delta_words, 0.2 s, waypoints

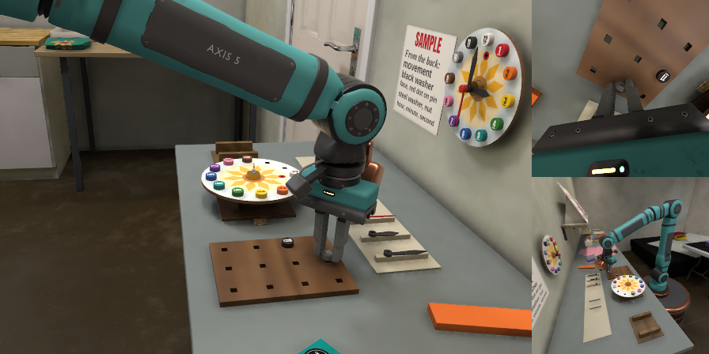R 116 389 609, 0 100 1, -83 0 55, 19. Base. Camera 414, 2 41 91, 100 -5 0

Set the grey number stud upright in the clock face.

R left 9 up 35 away 26 cw 9 close 8 B500500500
